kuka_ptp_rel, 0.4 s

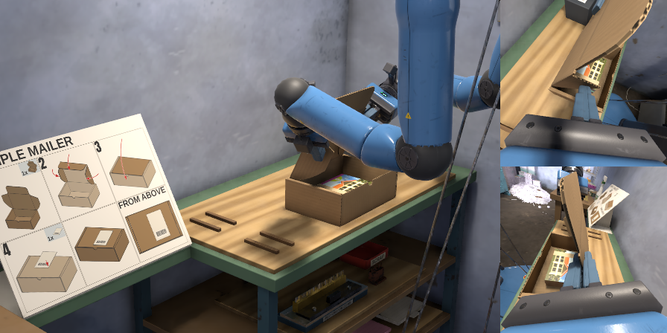R joints 12 12 76 69 -104 55, 485 -97 1036, -5 94 -34, 88 20 43, 8. L joints 3 -12 116 39 -87 114, 417 90 1020, 26 -62 -74, -92 -39 0, 0. Torso joints 845. Base. Camera -796 1323 1606, 72 -61 -34, -65 -76 0

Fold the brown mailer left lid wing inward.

R: PTP_REL {A1 2.29, A2 -5.95, A3 3.21, A4 1.83, A5 3.34, A6 -17.23}
R: GRIP(0.4)
L: PTP_REL {A1 -0.21, A2 -2.75, A3 -2.43, A4 0.26, A5 4.16, A6 -3.14}
